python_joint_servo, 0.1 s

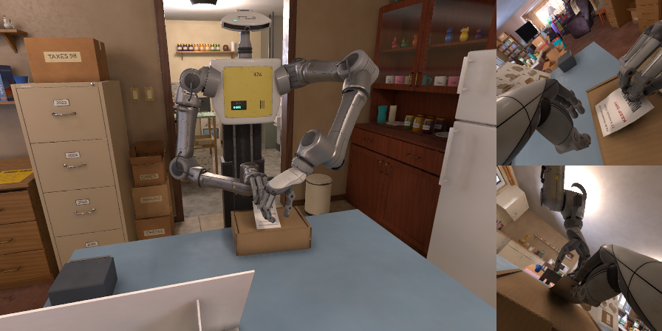R joints 3 13 -53 97 -84 -57 94, 539 -27 124, 82 -3 -57, 57 -2 82, 0, tips 18 45 134, 25 58 135, 6 58 134, -11 56 130. L joints 91 33 -126 78 0 19 89, 651 -11 136, 0 -1 -100, -17 99 -1, 38, tips 14 -23 134, 25 -77 136, 6 -78 136, -12 -78 131. Torso joints 839. Base. Camera 1403 -227 542, -94 16 -31, 18 98 -2
right.servo_j([0.057, 0.235, -0.930, 1.691, -1.461, -0.987, 1.647])
right.gripper.move(0.000)
right.move_thumb(0.018, 0.045, 0.134)
right.move_index(0.025, 0.058, 0.135)
right.move_middle(0.006, 0.058, 0.134)
right.move_ring(-0.011, 0.056, 0.130)
left.servo_j([1.590, 0.569, -2.194, 1.364, 0.007, 0.330, 1.555])
left.gripper.move(0.038)
left.move_thumb(0.014, -0.023, 0.134)
left.move_index(0.025, -0.077, 0.136)
left.move_middle(0.006, -0.078, 0.136)
left.move_ring(-0.012, -0.078, 0.131)
torso.move(0.839)
base.move(0.000, 0.000, 0.000)

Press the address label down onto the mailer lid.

right.servo_j([0.045, 0.241, -0.944, 1.651, -1.502, -0.995, 1.710])
right.move_thumb(0.013, 0.054, 0.130)
right.move_index(0.024, 0.052, 0.132)
right.move_middle(0.006, 0.055, 0.133)
right.move_ring(-0.011, 0.055, 0.130)
left.servo_j([1.577, 0.556, -2.186, 1.427, -0.005, 0.251, 1.565])
left.move_thumb(0.014, -0.023, 0.135)
